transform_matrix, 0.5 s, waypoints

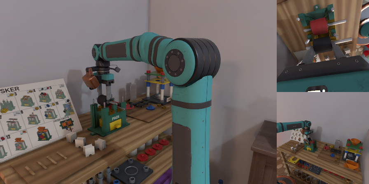R 635 -121 187, 0 0 -100, -100 -6 0, 56. Base. Camera -149 453 464, 66 -70 -26, -73 -69 0
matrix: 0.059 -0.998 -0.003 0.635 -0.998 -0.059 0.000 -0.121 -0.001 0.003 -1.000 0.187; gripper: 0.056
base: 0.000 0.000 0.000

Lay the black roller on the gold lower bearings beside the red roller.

matrix: 0.055 -0.998 -0.003 0.635 -0.998 -0.055 -0.001 -0.119 0.001 0.003 -1.000 0.174; gripper: 0.046
